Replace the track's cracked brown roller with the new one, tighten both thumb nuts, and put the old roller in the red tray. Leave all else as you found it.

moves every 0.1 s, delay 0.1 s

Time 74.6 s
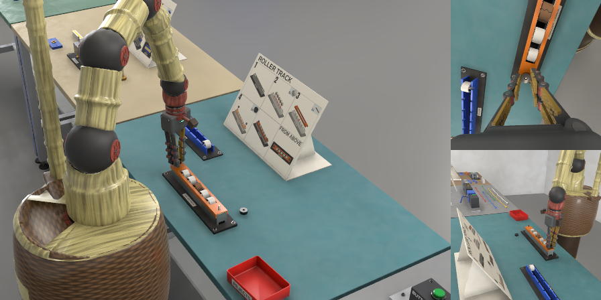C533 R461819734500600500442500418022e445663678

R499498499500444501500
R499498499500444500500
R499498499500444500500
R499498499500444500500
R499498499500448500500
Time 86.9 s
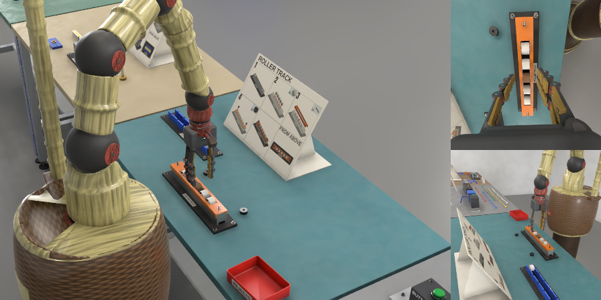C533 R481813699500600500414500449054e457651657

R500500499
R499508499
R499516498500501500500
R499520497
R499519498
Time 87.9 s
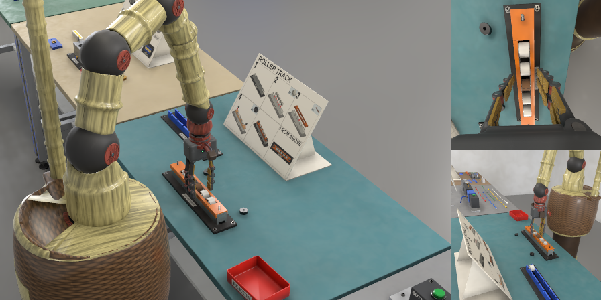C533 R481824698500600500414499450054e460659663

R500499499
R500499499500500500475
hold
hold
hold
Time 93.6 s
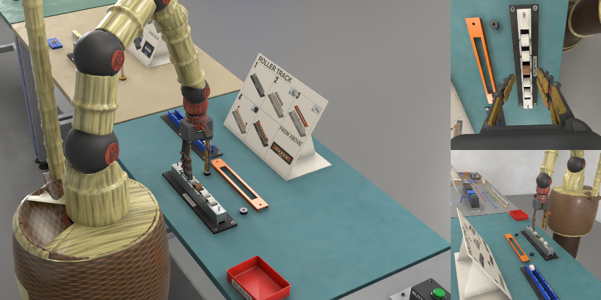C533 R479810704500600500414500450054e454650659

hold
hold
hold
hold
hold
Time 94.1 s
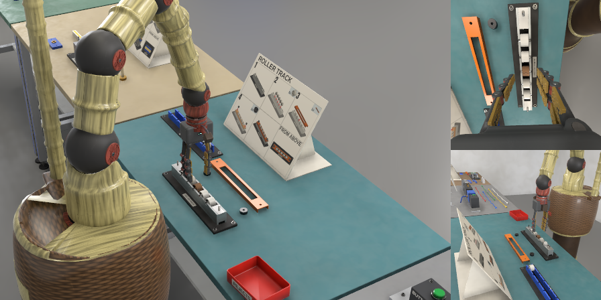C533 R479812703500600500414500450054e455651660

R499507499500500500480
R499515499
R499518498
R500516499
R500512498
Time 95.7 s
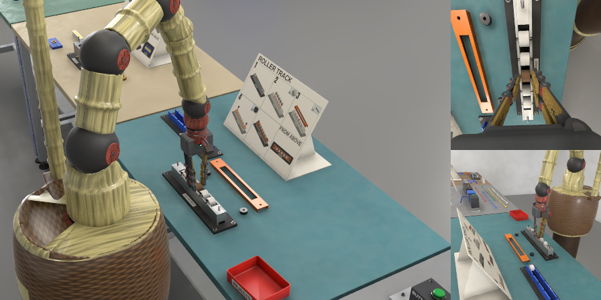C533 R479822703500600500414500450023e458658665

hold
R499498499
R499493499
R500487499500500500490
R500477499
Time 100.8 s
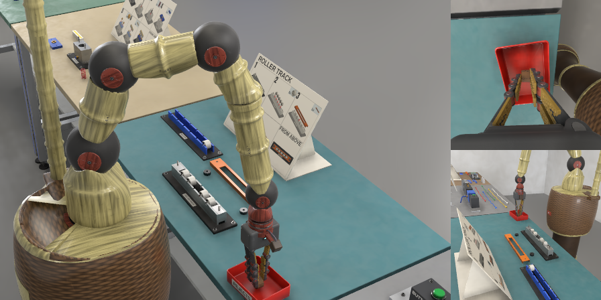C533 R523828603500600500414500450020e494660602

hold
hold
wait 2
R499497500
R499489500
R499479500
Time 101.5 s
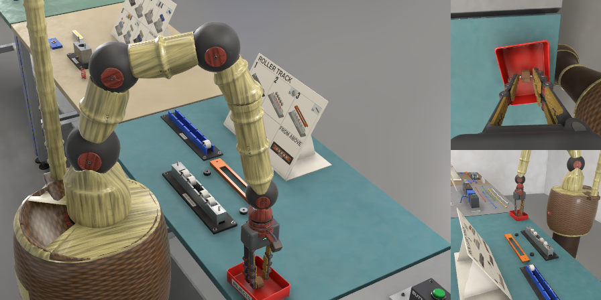C533 R523828603500600500414500450038e494660602

R499468501
R499461504
R496463515
R492472528
R490484541
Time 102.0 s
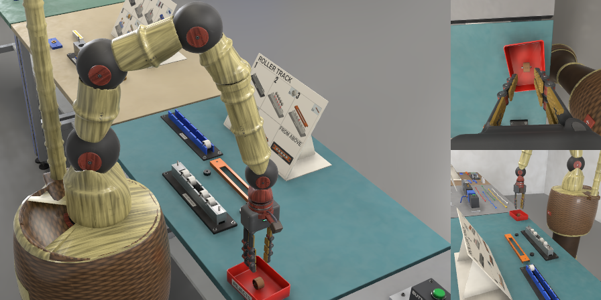C533 R523813606500600500414500450040e483648603

R489494550
R487499554
R487499554
R486499554
R486499554
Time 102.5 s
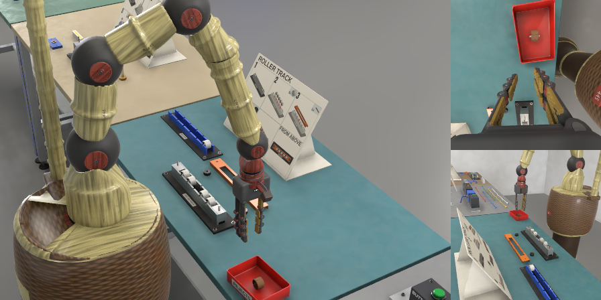C533 R517809631500600499414500450040e477645618

R486499554
R487498554
R487498554
R487499553
R487499553
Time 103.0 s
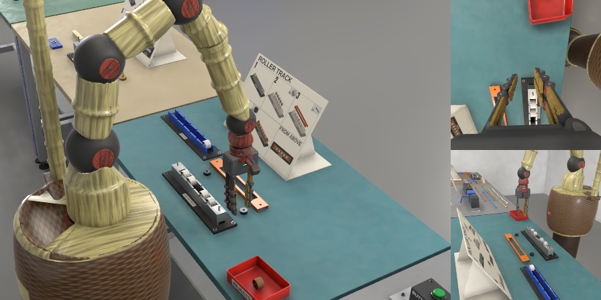C533 R510808660500600499414500450040e472646635

R487499553
R486499554
R487498554
R487498553
R487499553
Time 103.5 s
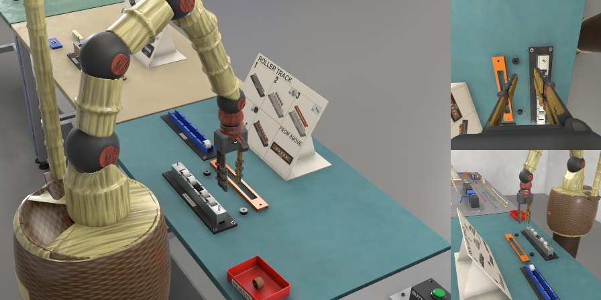C533 R504808689500600499414500450040e468650650

R487499554
R487499554
R487498553
R486498552501500500500
R487498553
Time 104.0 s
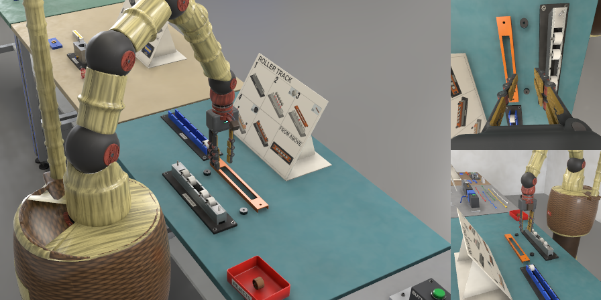C533 R497808718500600499414499450040e463656664

R487499553
R487499553
R487498552
R487498552
R487498552
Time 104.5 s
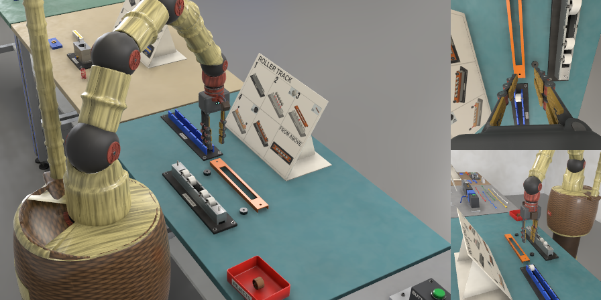C533 R491808747500600499414499450040e459666679

R488498549
R489499544
R491504533
R494510522
R497511510
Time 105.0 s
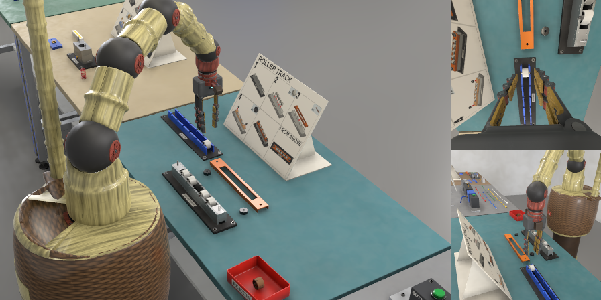C533 R485809772500600499414499450040e455679691

R499509501
R500504498
hold
hold
hold
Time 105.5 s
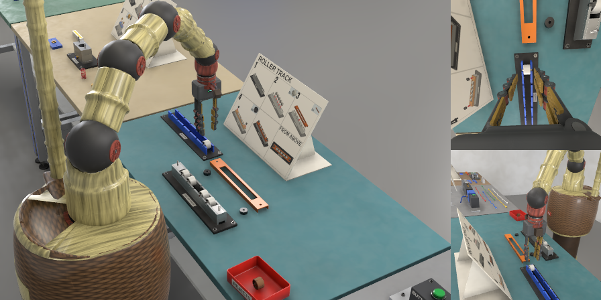C533 R484813775500600500414500450040e455684694

hold
hold
hold
R499497497
hold
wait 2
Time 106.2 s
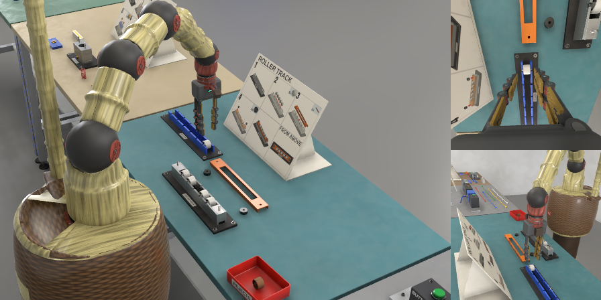C533 R484813775500600500414500450040e455683693

R499505497500500500494
R498511497
R498517496
R499518498
R499517498
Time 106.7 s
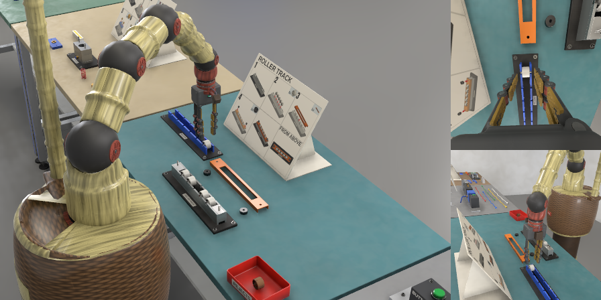C533 R484819774500600500414499450040e455686694

R499513498
R499508498
R499505498
R499501499
hold
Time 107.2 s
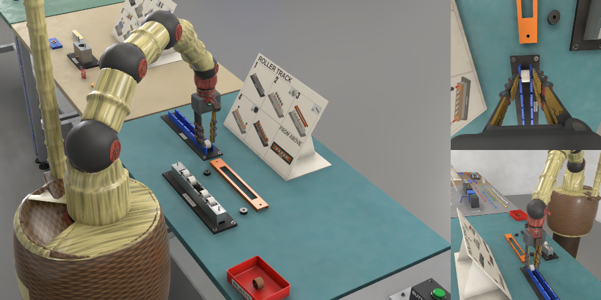C533 R483825774500600500414499450034e456691696

hold
hold
R500498498500500500479
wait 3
R499497499
hold
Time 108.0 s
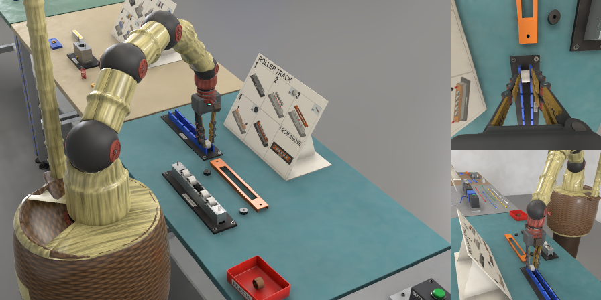C533 R484826774500600500414499450024e456691696

hold
hold
R500493498
R500487498500500500490
R500476498
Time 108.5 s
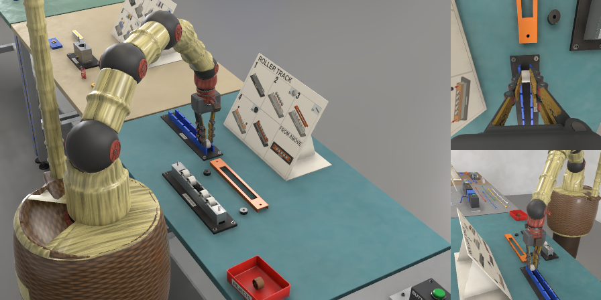C533 R484825774500600500414499450020e456691696

R499469496
R498465486
R497468472
R497478459500500500500
R496488450
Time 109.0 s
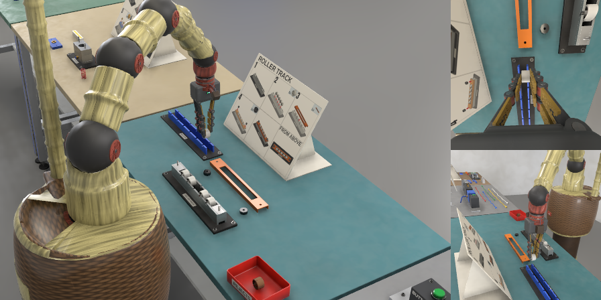C533 R483811769500600500414500450020e455677690

R495495445
R496496444
R496496442
R495495442
R495495442
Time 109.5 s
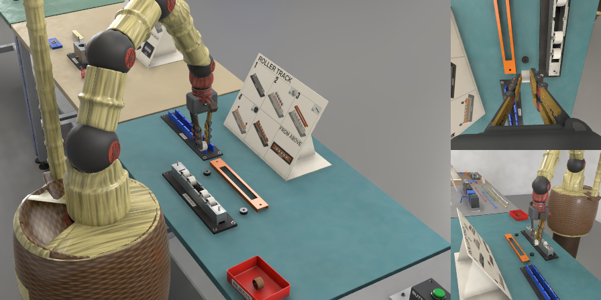C533 R481808740500600501414500450020e454661675

R495496442
R495496445
R496497449
R497502460
R498509471
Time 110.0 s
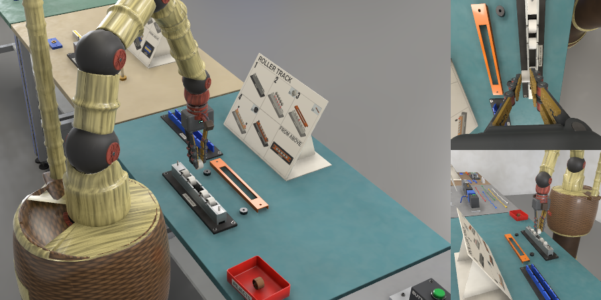C533 R479806711500600501414500450020e453650660

R499512485
R499511495
R499505499
hold
hold
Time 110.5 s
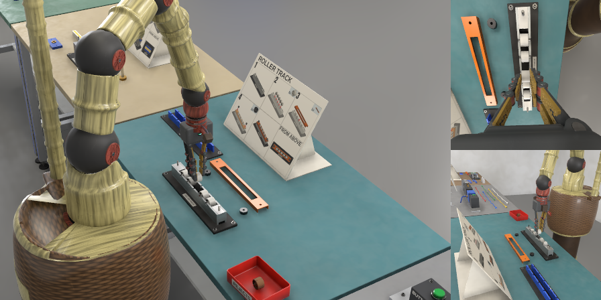C533 R478812703500600499414500450020e455651660

hold
R501503496
R502507495
R502508496
R500507498
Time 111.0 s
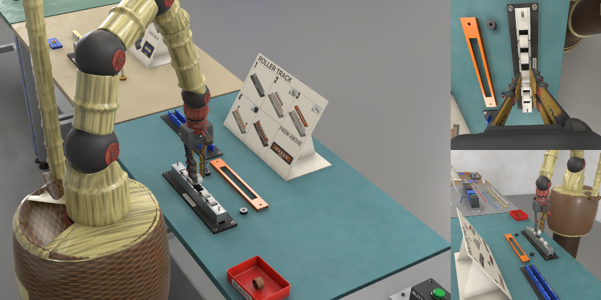C533 R479814702500600500414500450020e456652660

R499507499
R499507499
R499506499
R499505498
hold
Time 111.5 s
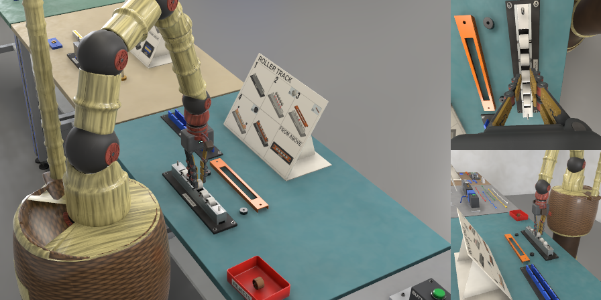C533 R479818702500600500414500450020e457656662

hold
hold
hold
R500499499500500500534
hold
hold
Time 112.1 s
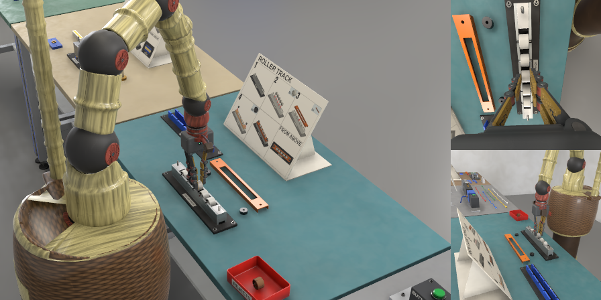C533 R479819702500600500414500450020e457656663

hold
hold
R499497499
R499490499
R501483499
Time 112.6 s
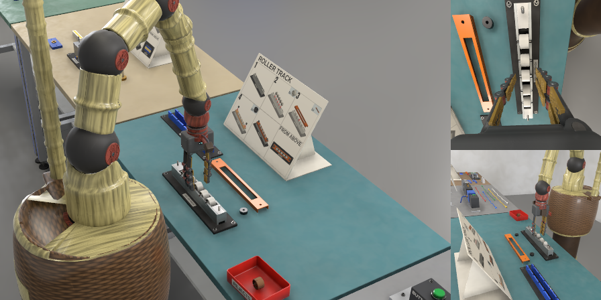C533 R479819702500600500414500450052e457656663

R509477502
R518477507
R531484513
R541493517
R545497519
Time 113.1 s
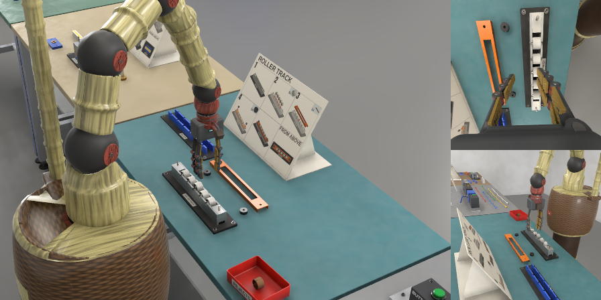C533 R489810706500600500414500450054e458652659

R544496519
R540496516
R535497513
R526503509
R516510506
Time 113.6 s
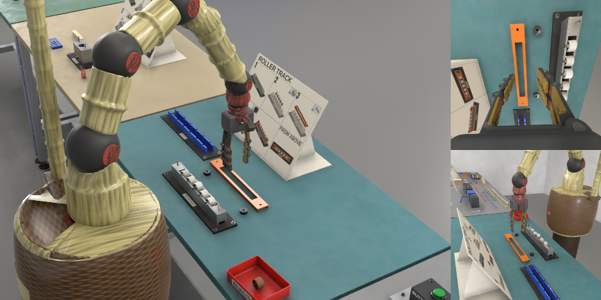C533 R511809716499600500414499450054e470659663

R506512502
R501508500
R499504498
hold
hold
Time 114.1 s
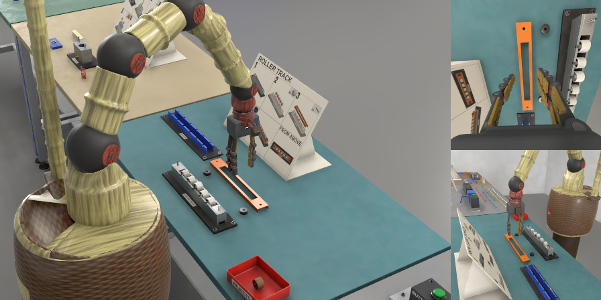C533 R514814717500600500414499450054e473664665

hold
R499507499
R499517499
R499527498
R500531499
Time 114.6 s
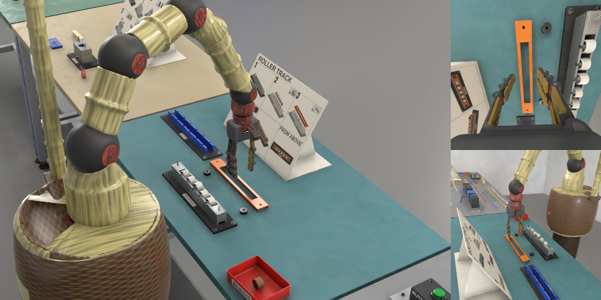C533 R514819718500600500414500450054e474667667

R499528498
R499520498
R499513498
R499508498
R499503499
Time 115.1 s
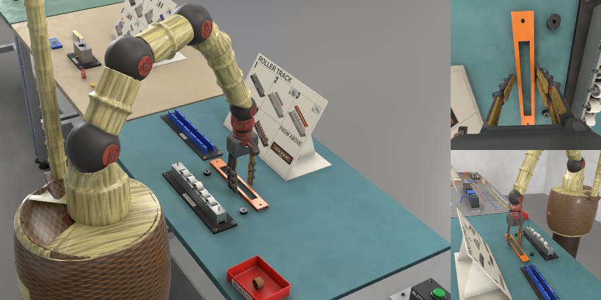C533 R514832717500600499414499450054e477676671

hold
hold
hold
R500490499
R500481499
R498469498
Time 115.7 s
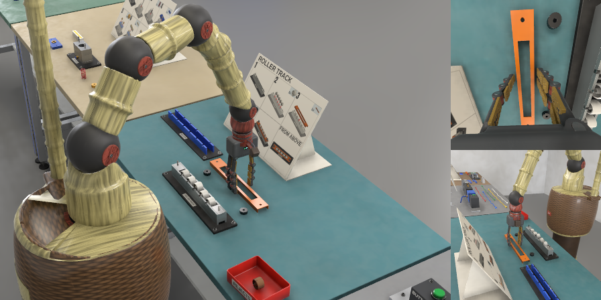C533 R514832717500600500414500450054e477676671

R493463495
R487461494
R479465490
R472473487
R466480485
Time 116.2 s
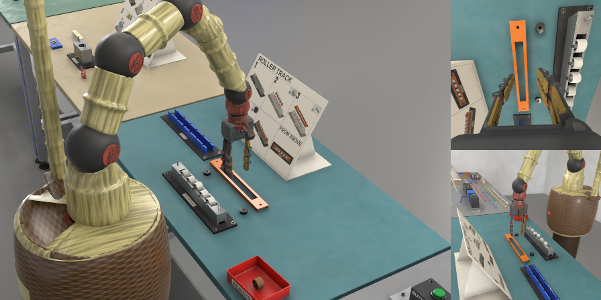C533 R509815715500600500414500450054e470662664

R460486482
R457488480
R458489480
R462492483
R472500487
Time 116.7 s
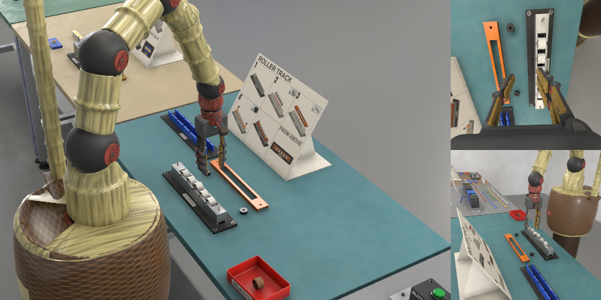C533 R488807706501600500414501450054e458650658

R481508491
R491511495
R497509498
hold
hold
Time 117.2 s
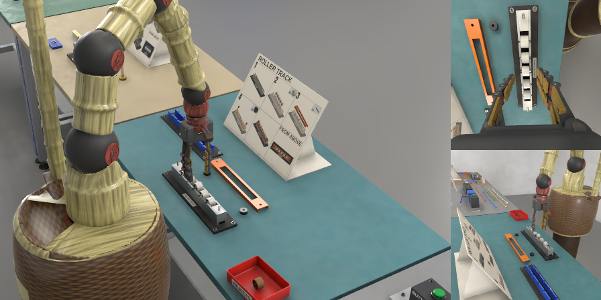C533 R479811703500600500414500450054e455651659

R499498497
hold
hold
hold
hold
R499506499500500500480
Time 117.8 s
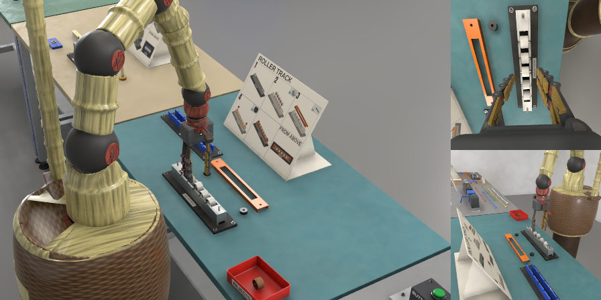C533 R479811702500600500414500450054e455651659

R499513499
R499516499
R500513500
R499511498
R500507498
